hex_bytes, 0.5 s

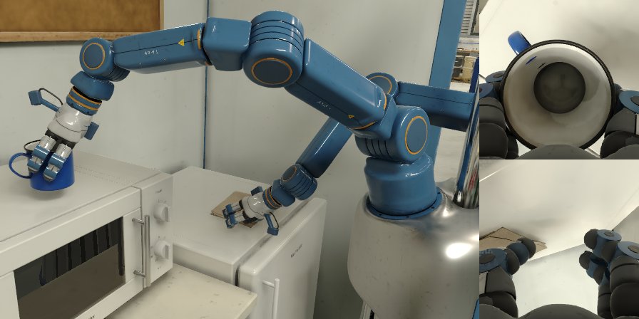R 27 528 1097, -65 67 37, -69 -31 -65, 50, tips 0 -37 116, 15 35 117, -15 35 118. L -348 272 794, -50 87 -7, -13 0 99, 72, tips 0 48 116, 15 -46 118, -15 -48 118. Camera 1426, 1 31 95, 100 -5 0

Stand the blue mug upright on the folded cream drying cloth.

8008008008008008009098008008008008008008008008004B2B355C75BA7FEBE37F8800800800800800800800800800
